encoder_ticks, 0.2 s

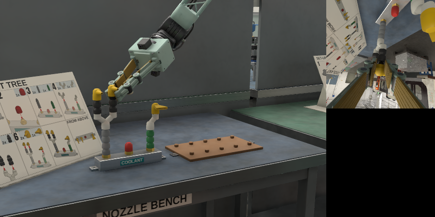R joints -49 61 81 87 53 -135, 510 949 1031, -37 78 -50, -90 -43 0, 24. Torso joints 235. Base. Camera -731 1467 1263, 86 -47 -21, -48 -88 1
1496,2738,2971,3034,2650,517,24,235,0,0,2048

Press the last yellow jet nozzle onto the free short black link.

1494,2743,2974,3044,2644,506,0,235,0,0,2048
